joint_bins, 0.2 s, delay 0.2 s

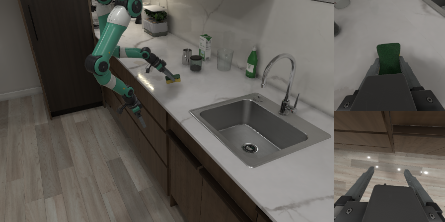R joints -23 -50 97 0 -25 23, 20 -190 865, 33 14 -93, 2 -99 -14, 80. L joints -29 -11 100 -7 -45 10, 340 37 981, 65 -26 -72, -37 -93 0, 48. Torso joints 502. Base. Camera -413 -1454 1715, 37 78 -51, 90 -44 -2

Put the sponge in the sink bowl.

130 128 128 130 128 125 255 128 128 128 128 128 127 145 128 131 100 128
